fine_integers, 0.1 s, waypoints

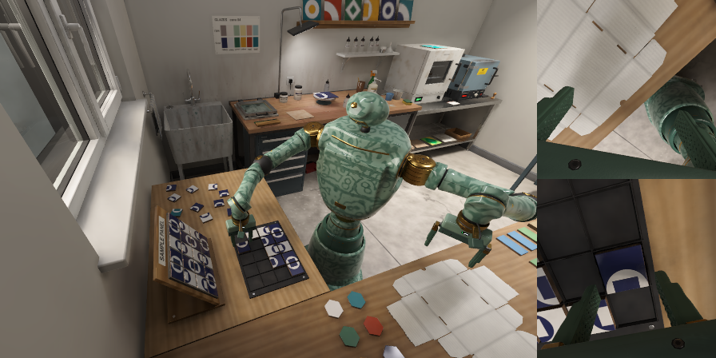R 631 -214 39, 0 0 -100, 86 -51 0, 61. L 346 425 229, 0 0 -100, 0 -100 0, 110. Base. Camera 1080 282 847, -63 -51 -59, -64 77 2
63145,-21352,3911,-27253,-15601,-58,6077,34591,42537,22918,-31390,65,56,11000,0,0,0

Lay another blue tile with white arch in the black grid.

59786,-29731,4448,-27322,-15490,-68,6077,34571,42484,22996,-31414,-1,5,11000,37,75,7
